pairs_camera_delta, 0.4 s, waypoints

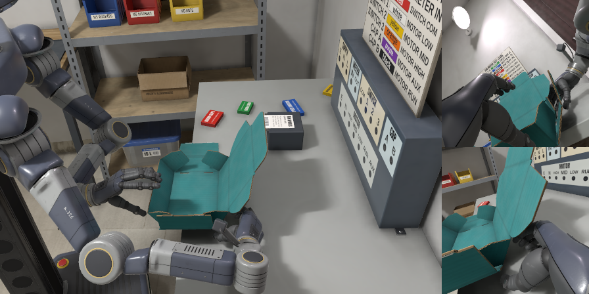R 15 198 1027, -51 15 85, 62 -62 48, 62, tips 15 8 124, 21 85 125, 4 85 125, -13 86 121, -28 88 109. L -184 131 1028, 92 30 26, -40 72 56, 96, tips 15 12 123, 21 -103 125, 4 -106 125, -12 -106 122, -28 -104 102. Base. Camera 1614, -4 -79 -61

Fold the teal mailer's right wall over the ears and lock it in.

R: position x=-14 y=-3 z=-2 rotation rx=-2.7 ry=-3.8 rz=+3.0 grip=-1 index index_x=+0 index_y=+0 index_z=+0 middle middle_x=+0 middle_y=+0 middle_z=+0 ring ring_x=+0 ring_y=+0 ring_z=+0 | L: position x=+18 y=-7 z=-9 rotation rx=-0.8 ry=+1.3 rz=-1.6 thumb thumb_x=+0 thumb_y=+0 thumb_z=+0 index index_x=+0 index_y=-3 index_z=-1 middle middle_x=+1 middle_y=+0 middle_z=+1 ring ring_x=+0 ring_y=+0 ring_z=+0 little little_x=+0 little_y=+0 little_z=+0 | base forward=+0 left=+0 turn_left=+0.0
